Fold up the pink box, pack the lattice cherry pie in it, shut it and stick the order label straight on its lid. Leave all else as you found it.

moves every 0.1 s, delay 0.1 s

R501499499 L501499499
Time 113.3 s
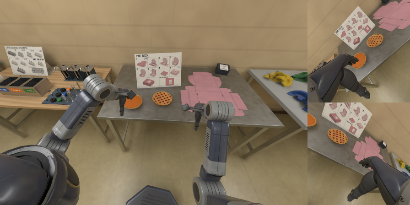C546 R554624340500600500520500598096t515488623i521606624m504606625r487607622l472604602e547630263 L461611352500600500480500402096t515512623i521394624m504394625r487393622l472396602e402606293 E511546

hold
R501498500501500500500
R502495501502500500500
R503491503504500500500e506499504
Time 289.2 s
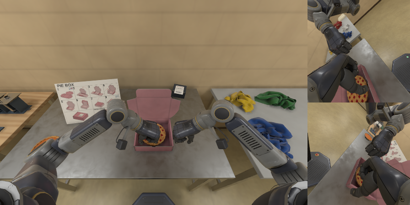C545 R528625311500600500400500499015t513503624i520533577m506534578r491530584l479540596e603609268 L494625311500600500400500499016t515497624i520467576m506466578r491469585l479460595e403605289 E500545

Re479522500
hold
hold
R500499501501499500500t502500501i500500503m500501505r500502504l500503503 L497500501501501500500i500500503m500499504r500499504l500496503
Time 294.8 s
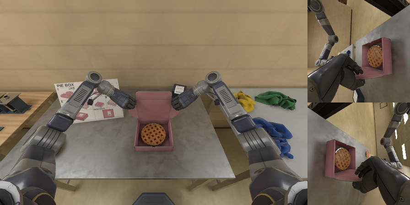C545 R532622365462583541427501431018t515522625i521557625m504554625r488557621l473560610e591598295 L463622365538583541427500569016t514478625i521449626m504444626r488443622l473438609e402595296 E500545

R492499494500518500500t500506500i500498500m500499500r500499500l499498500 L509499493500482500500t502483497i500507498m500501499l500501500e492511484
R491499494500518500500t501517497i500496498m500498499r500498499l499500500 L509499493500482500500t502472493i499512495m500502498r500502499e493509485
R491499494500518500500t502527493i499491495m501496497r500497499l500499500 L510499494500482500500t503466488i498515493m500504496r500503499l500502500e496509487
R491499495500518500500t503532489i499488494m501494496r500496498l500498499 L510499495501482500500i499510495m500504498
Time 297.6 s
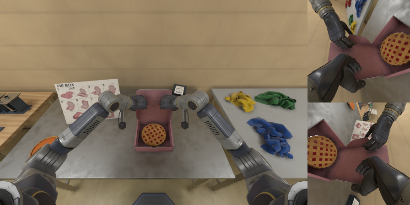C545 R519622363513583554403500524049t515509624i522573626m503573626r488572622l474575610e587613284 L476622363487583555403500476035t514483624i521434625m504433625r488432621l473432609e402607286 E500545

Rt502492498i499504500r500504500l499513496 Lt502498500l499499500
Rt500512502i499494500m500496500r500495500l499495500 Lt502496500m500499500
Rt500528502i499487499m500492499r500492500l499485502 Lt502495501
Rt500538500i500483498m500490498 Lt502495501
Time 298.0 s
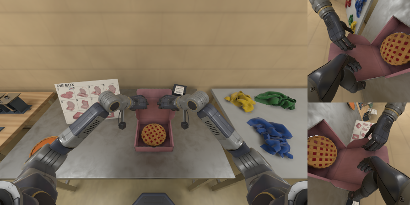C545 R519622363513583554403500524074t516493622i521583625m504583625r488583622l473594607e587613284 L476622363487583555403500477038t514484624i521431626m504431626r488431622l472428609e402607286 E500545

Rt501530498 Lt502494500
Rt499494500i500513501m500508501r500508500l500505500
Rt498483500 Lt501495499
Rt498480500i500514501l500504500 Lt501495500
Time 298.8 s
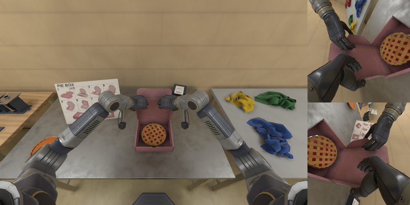C545 R519622363513583555403500523067t514502624i521584625m504584625r488585622l473587609e587613284 L476622363487583555403500477034t516479625i521431626m504431625r488431622l472428609e402607286 E500545

R514484479494496506500t501504500 L486482479493503493500t500497499
R518478472487506511500t501505500 L483475471487493487500t500498499
R523482479483510513500t501505501 L484478480485488483500t500499499
R527490491481509512500t500504501 L485485494485487480500t499501500
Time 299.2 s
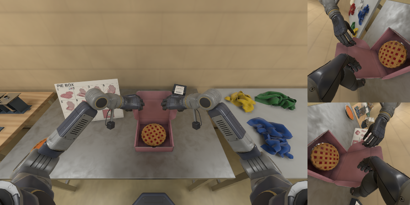C545 R524616354503588547402493519064t515505624i521584625m504584625r488585622l473587609e592612280 L471616354498588547402508480031t516477624i521431626m504431625r488431622l472428609e397607280 E500545

R530498501479507511500 L486489504486486478500t499500500e500509489
R531501506478506511500 L487490508487486478500t499498500
R532502507479506511500 L486491509487486478500
R532501507480506510500 L486491508488486478500
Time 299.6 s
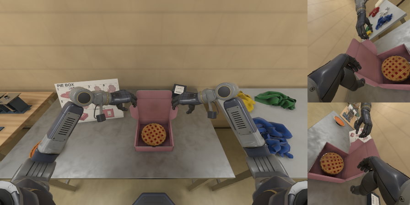C545 R538614353488598514408483536060t515509625i521584625m504584625r488585622l473587609e596609280 L465609354524593527418534453030t515476624i521431626m504431625r488431622l472428609e398612274 E500545

R530502507480506510500 L486491507488486478500
R524504509480506511500e503486511 L487491507488486478500
R510510517481507512500 L489492508488486479500
R496515524482508513500 L491493510489486479500
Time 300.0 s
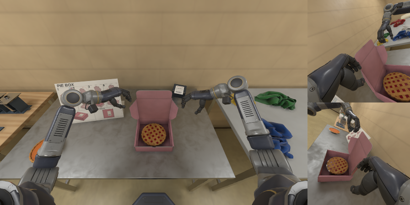C545 R548616355473596489414482548060t515509625i521584625m504584625r488585622l473587609e597605283 L460606358547586518441546433029t515475624i521431626m504431625r488431622l472428609e400616271 E500545

R487519527482509513500 L496493516493485478500
R484519528483509513500 L501491522499484477500e517515494
R483519529483509513500 L507491526502483477500e521516494
R484519526484509512500 L513492525503484479500e524515497
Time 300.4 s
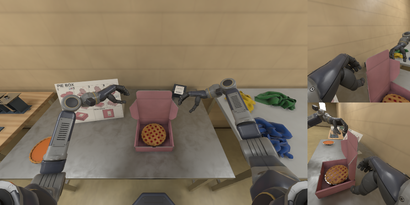C545 R544623366452582468425481563060t515509625i521584625m504584625r488585622l473587609e590602293 L459602365569568523476552418029t515475624i521431626m504431625r488431622l472428609e406622267 E500545

R490512515491506507500 L520496515503490488500e518510500
L526498504e510504503
R501499499500501500500 L528498498501499500500e507501505
L528499497e506501506
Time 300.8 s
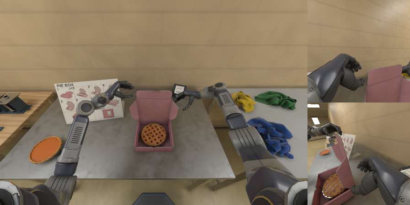C545 R538628374440570461433483572060t515509625i521584625m504584625r488585622l473587609e583599299 L468599373577553536499557418029t515475624i521431626m504431625r488431622l472428609e414626267 E500545

L527500499e506501507
R499500499501500500500 L525500499e506500507
L516499499
R500499498
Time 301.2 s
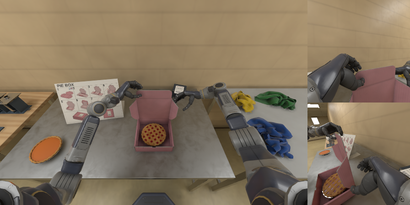C545 R538628374440570461433483572060t515509625i521584625m504584625r488585622l473587609e583599300 L480599373577553537499557418029t515475624i521431626m504431625r488431622l472428609e416627269 E500545

hold
hold
hold
hold
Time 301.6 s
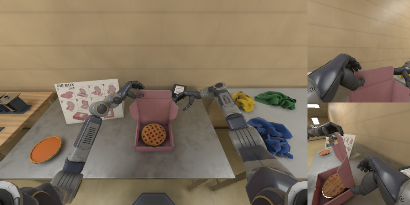C545 R539628374440570462433482572060t515509625i521584625m504584625r488585622l473587609e583600300 L481599373577553537499558418029t515475624i521431626m504431625r488431622l472428609e417627270 E500545

L500501500
L499501500
hold
hold
hold
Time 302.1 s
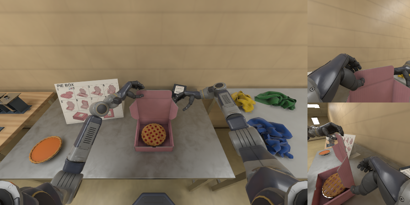C545 R539628374440570462433482572060t515509625i521584625m504584625r488585622l473587609e583600300 L481600373577553537499558418029t515475624i521431626m504431625r488431622l472428609e417627270 E500545

L501499496t500497500i500506499m500505500r500505500l500505500
L501499493
L501500492501500500500t500497500i500505500m500505500r500505500l500505500
L500500492t500497500i500503500m500505500r500505500l500505500
L500499492501500500500i500504500m500505500r500505500l500505500
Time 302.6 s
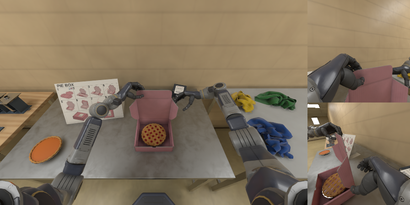C545 R539628374440570462433482572060t515509625i521584625m504584625r488585622l473587609e583600300 L481600371577553537499558419021t515472624i521436625m504436625r488436622l472433609e418628268 E500545

L500500492502500500500t500497500i500505500m500505500r500505500l500505500
L500503486508500500500t500497500m500505500r500505500l500505500
L501505479514500500500t500497500i500505500m500505500r500505500l500505500
L500508476517500500500t500497500i500505500m500505500r500505500l500505500
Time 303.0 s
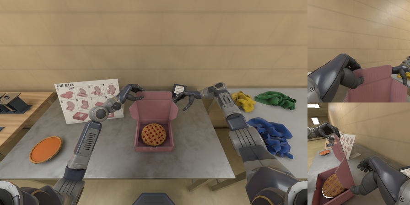C545 R539628374440570462433482572060t515509625i521584625m504584625r488585622l473587609e583600299 L481601366576549542500565424011t515468624i521441625m504443625r488443622l472441609e423632258 E500545

L500510476517501500500t500496501i501500500m500505500r500505500l500505500
L500511478517501500500m500504500l500504500
L501513481518500500500t500497499i500505498m500501499r500504500l500505500
L500514486518500500500t501488495i499513496m500502498
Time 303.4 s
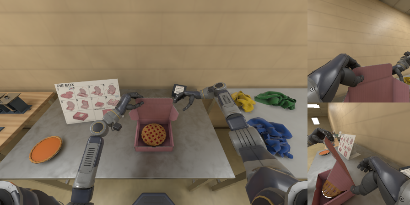C545 R539628374440570462433482572060t515509625i521584625m504584625r488585622l473587609e583600300 L481604358577538551500580441006t515465625i521441626m504448625r488448622l472446609e434636247 E500545

L500514490518501501500t502479491i499518494m500504497
L499514493518500501500t501477490i499518493m500505497
L500515496518500500500t499480491i498518493m501505498r500501500
L500516499518500500500t498482492i497520492m501505498l500501500
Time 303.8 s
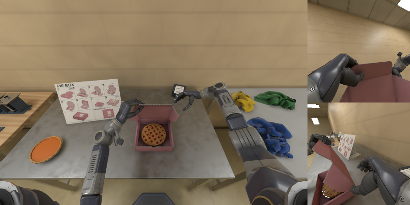C545 R538628374440570462433482572060t515509625i521584625m504584625r488585622l473587609e583600300 L481608354577523560500594465000t519459622i523444626m504450623r488451622l472449609e443637241 E500545

L500517502518500501500t497485493m501507497
L499519504518500501500t496487494i501520491m500509495
L499521506517500501500i502521491m500511494r501505498
L499523509516499501500t499485493i503518493m500508496r501505497
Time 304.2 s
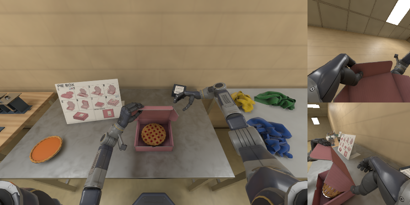C545 R538628375440570462433482572060t515509625i521584625m504584625r488585622l473587609e583599301 L481612353577504563501600493000t519454621i517443626m504447625r488450623l472450609e438637246 E500545

L499523510514499501500
L499519510507500501500
hold
hold
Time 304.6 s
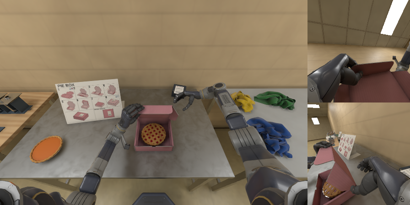C545 R538628375440570462433482572060t515509625i521584625m504584625r488585622l473587609e583599302 L481616355577488563501599517000t520453620i520441627m503443627r487445624l470447610e431635257 E500545

hold
Lt499489495i500515495m501509496r501507497
Lt500496499i500505499m500503499r500502499l501501500
Lt500501500i500499500m500499500r500499500l500499500
Lt500503500i500499499m500499499r501499499l500499499
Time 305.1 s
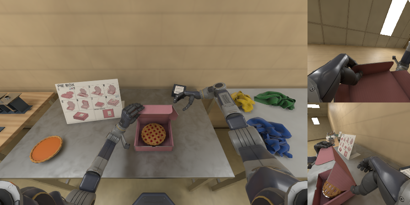C545 R538628375440570462433482572060t515509625i521584625m504584625r488585622l473587609e583599302 L481616355577488563501598518000t520453621i519440627m503441627r487443625l469445611e431635258 E500545

Lt500505501i500500499m500500499r501500499l501500499
L501507502497500501500t500506500i500501498m500501498r501500499l502499499
Lt498516503i500495498m501493498r501492498l504483498
Lt497525503i501488497m501484497r500483495l504478497
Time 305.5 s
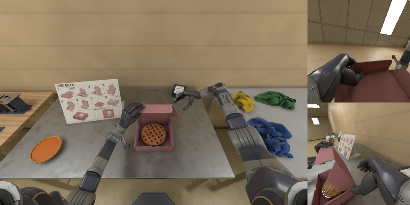C545 R538628374440570462433482572060t515509625i521584625m504584625r488585622l473587609e583599301 L481617355577490563500599516011t519458621i519431627m502433628r487435625l469438611e431635256 E500545

Lt497530503i502482496m501479495r501479495l506473496
Lt498520501i502485497m502483496l502486499
Lt498511500i502490498m501495499r500493500l500496500
Lt499504500m500502502r500500501l498502501
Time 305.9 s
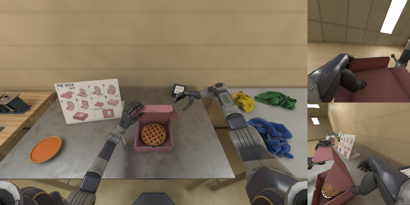C545 R538628374440570461433482572060t515509625i521584625m504584625r488585622l473587609e583599300 L481619355577491564500599514060t516487624i521412623m504413623r488415620l475411608e431635255 E500545

Li500501501m500504502
Li500504501
L500500499499500500500i500505502
L500496495493500500500i500506502m500501500
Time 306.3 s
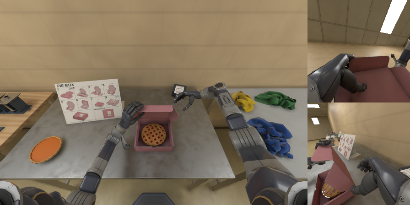C545 R539628374440570462433482572060t515509625i521584625m504584625r488585622l473587609e583600300 L481618355577491563500599514065t515491624i522408623m504415625r488414621l473413609e431635256 E500545

L501492489486500500500i499506502
L501491481485500500500i499506501
L500492475486500500500i500505501
L499492474487500500500
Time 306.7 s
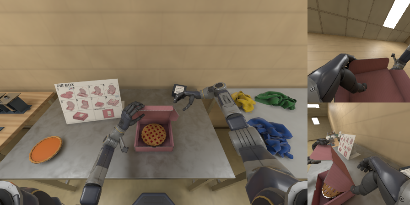C545 R539628374440570462433482572060t515509625i521584625m504584625r488585622l473587609e583600300 L482616349577504564500600494061t515491624i521415625m504415625r488415621l473413609e444637240 E500545

L496493477486501500500
L477494489481507503500
L457494502476512506500
L447493509473515507500i499501499
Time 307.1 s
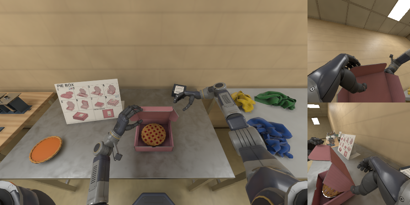C545 R538628374440570462433482572060t515509625i521584625m504584625r488585622l473587609e583600300 L477614342579519558497596473060t515491624i521416626m504416625r488415621l473413609e453636235 E500545

L447494511473515507500e436498539
L457497517474515508500i500499500
L468502523474515510500i500498500
L477505529474514511500
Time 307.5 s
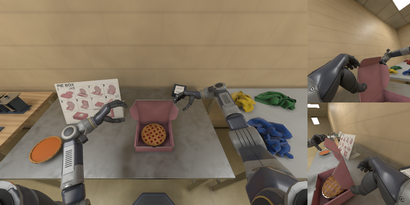C545 R539628374440570462433482572060t515509625i521584625m504584625r488585622l473587609e584600300 L457613347585547526476576440060t515491624i521417625m504416625r488415621l473413609e428635251 E500545

L483508534476513513500
L495513536479514514500
L507518536481513513500
L518522534485511512500
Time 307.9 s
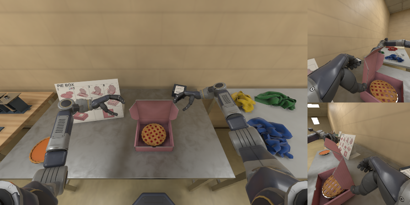C545 R539628374440570462433482572060t515509625i521584625m504584625r488585622l473587609e584600300 L449619360575564486449543426060t515491624i521416625m504416625r488415621l473413609e405617275 E500545

L524523530488510512500
L519516519493506509500
L508506507498502504500
hold
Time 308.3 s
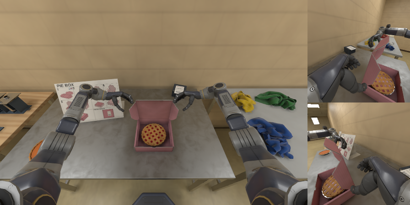C545 R538628374440570462433482572060t515509625i521584625m504584625r488585622l473587609e583600299 L457628372560570463433519428060t515491624i521416625m504416625r488415621l473413609e409601297 E500545

hold
L499500498
hold
L501500499
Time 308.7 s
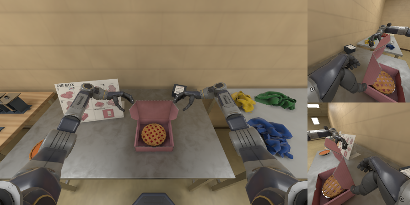C545 R539628374440570462433482572060t515509625i521584625m504584625r488585622l473587609e584600299 L457628372560571463433519429060t515491624i521416625m504416625r488415621l473413609e410601298 E500545

hold
hold
L500499498
hold
hold
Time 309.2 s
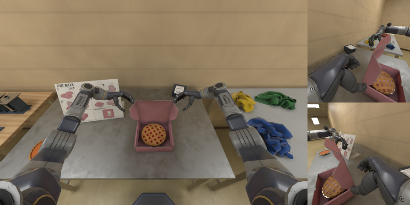C545 R539628374440570462433482572060t515509625i521584625m504584625r488585622l473587609e584600299 L457628372560571463433519428060t515491624i521416625m504416625r488415621l473413609e410601298 E500545

R490500493503500500500 L511500495502500500500
R480500488506500500500 L521500491505500500500e499512490
R477499485507500500500 L525499489506500500500
R478498486506500500500 L524498489505500500500
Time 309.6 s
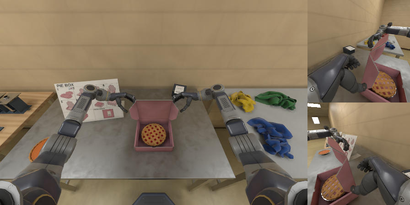C545 R533628371440572466433478571060t515509625i521584625m504584625r488585622l473587609e584604295 L463628370560573466433522429060t515491624i521416625m504416625r488415621l473413609e410604295 E500545

R479499490504500500500 L521499492
R481500494 L519500495501499500500
R483500495 L518501495501500499500
R483500493501500501500e498504497 L517501493502500499500
